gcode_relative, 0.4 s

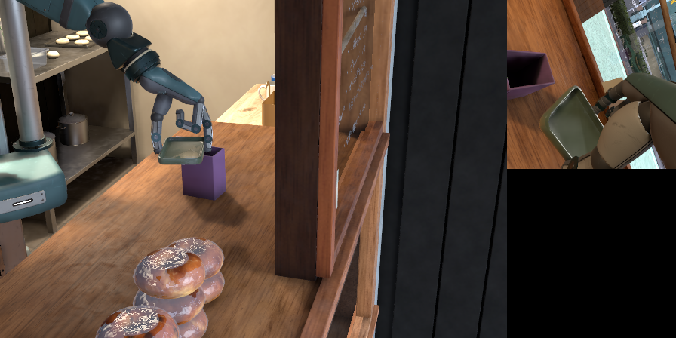R 438 350 137, 28 -13 -95, 42 91 0, 48, tips 15 4 125, 15 89 126, 7 45 63. Camera 1442 -37 544, -82 43 -39, 47 88 -2

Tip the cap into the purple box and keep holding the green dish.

M2
